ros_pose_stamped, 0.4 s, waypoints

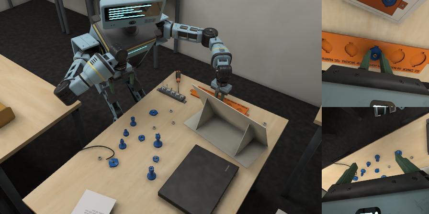R 372 -215 959, 0 0 -100, -2 100 0, 110. L 626 288 768, 0 0 -100, -98 -20 0, 26. Base. Camera 1389 -776 1898, -56 46 -69, 62 78 0
right_pose: {position: {x: 0.3722, y: -0.2149, z: 0.9590}, orientation: {x: -0.010, y: 1.000, z: 0.000, w: 0.001}}
right_gripper: {position: 0.1100}
left_pose: {position: {x: 0.6262, y: 0.2877, z: 0.7680}, orientation: {x: 0.775, y: -0.632, z: 0.000, w: 0.001}}
left_gripper: {position: 0.0260}
base: {forward: 0.0000, left: 0.0000, turn_left: 0.000}

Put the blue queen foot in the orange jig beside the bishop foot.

left_pose: {position: {x: 0.6243, y: 0.2869, z: 0.7850}, orientation: {x: 0.772, y: -0.636, z: 0.000, w: 0.001}}
base: {forward: 0.0000, left: 0.0001, turn_left: 0.000}
